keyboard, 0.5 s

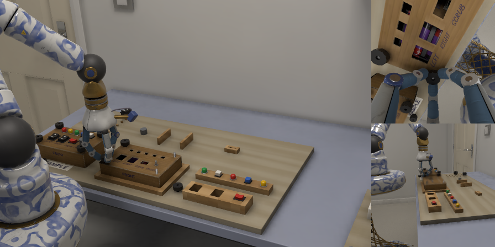R -267 681 1231, 0 100 0, -56 0 -83, 19, tips 0 -18 146, 15 9 146, -15 8 146. Base. Camera 766, -3 44 90, 100 7 0

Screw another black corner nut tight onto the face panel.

> r2 q9 z7 thumb 0 -15 5 index 19 8 8 middle -16 11 8
